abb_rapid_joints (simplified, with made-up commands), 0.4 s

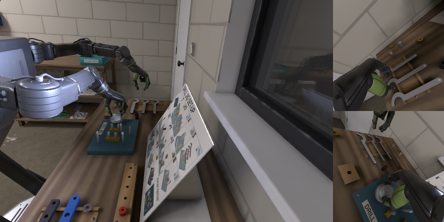R joints 85 14 -93 103 -129 70 -113, 457 83 79, -1 0 -100, 87 50 -1, 32, tips 15 23 124, 24 69 125, 6 71 125, -10 42 56, -22 42 51. L joints 90 64 -90 97 68 -60 39, 559 344 124, 0 0 -100, -100 -1 0, 26, tips 15 -26 124, 24 -67 126, 6 -68 126, -10 -40 66, -21 -39 60. Torso joints 423. Base. Camera 638 -717 478, 7 90 -43, 100 -5 6
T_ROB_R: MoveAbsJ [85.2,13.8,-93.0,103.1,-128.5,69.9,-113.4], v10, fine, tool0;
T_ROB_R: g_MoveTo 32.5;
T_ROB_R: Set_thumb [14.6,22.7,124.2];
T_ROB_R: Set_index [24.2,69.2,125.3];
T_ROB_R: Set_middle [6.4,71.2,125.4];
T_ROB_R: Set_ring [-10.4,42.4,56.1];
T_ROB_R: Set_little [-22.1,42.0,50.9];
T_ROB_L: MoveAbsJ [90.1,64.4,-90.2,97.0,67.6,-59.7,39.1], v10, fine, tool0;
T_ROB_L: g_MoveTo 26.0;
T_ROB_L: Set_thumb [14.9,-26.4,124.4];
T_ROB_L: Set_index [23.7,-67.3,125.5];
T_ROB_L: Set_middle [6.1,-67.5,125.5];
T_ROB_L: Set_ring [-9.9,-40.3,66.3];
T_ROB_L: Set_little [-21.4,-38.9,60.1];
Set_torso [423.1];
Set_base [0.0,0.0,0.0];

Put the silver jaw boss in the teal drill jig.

T_ROB_R: MoveAbsJ [85.0,13.5,-93.3,103.3,-129.7,69.9,-112.8], v10, fine, tool0;
T_ROB_R: g_MoveTo 17.4;
T_ROB_R: Set_thumb [16.3,47.6,117.2];
T_ROB_R: Set_index [22.6,57.3,122.2];
T_ROB_R: Set_middle [5.6,58.4,120.9];
T_ROB_R: Set_ring [-10.2,42.2,56.4];
T_ROB_R: Set_little [-21.5,41.6,51.1];
T_ROB_L: g_MoveTo 26.2;
T_ROB_L: Set_thumb [14.9,-26.2,124.4];
T_ROB_L: Set_index [23.9,-67.1,125.7];
T_ROB_L: Set_middle [6.8,-67.8,125.6];
T_ROB_L: Set_ring [-10.0,-40.0,65.7];
T_ROB_L: Set_little [-20.7,-39.2,59.7];
Set_base [0.1,0.2,0.0];
